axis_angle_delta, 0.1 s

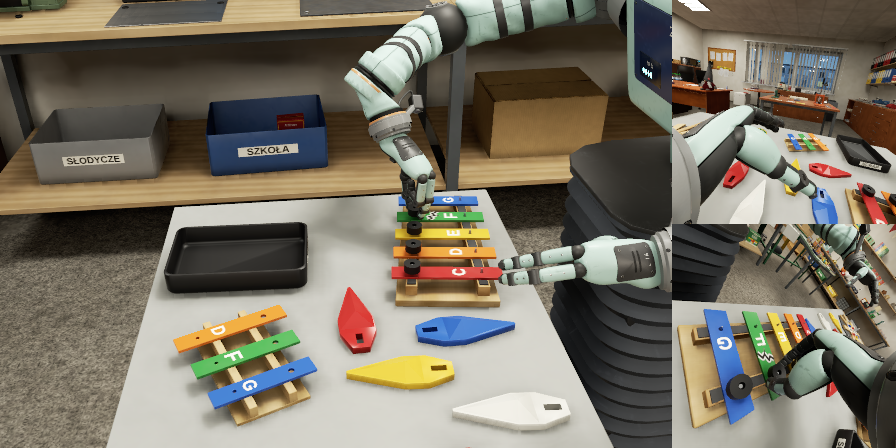R 481 24 849, 0 -1 -100, -40 91 -1, 9, tips 14 24 104, 13 53 105, 5 37 56. L 417 357 965, 58 -65 -49, -81 -51 -29, 81, tips 13 10 103, 18 -89 104, 3 -89 105. Camera 669 954 1395, -6 -85 -52, -100 9 -4

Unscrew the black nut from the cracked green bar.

right position: -0.1 0.1 0.0; rotation: 0.02 0.00 1.00 28.7; gripper: 0.0; thumb: -0.1 0.6 -0.1; index: 0.1 -0.8 -0.2; middle: 0.0 0.0 -0.1
left position: 0.1 0.0 0.0
